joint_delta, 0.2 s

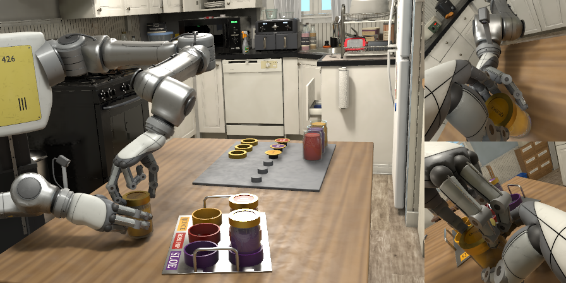R joints 44 23 -67 96 14 -27 111, 615 168 44, -12 88 -47, 99 13 0, 52, tips 13 17 134, 26 86 135, 8 86 135, -11 47 60. L joints 72 61 -73 102 115 -56 -49, 615 172 93, 1 1 -100, 8 100 1, 52, tips 13 -17 134, 27 -85 136, 6 -85 135, -11 -47 60. Torso joints 753. Base. Camera 1614 -246 484, -82 51 -25, 54 84 -6

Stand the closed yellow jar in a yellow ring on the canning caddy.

R499500500501499500500485t502543486i498476495m499480495r500500500 L500437541402571331278486t504457486i497522496m500521494r500501500 B500500500
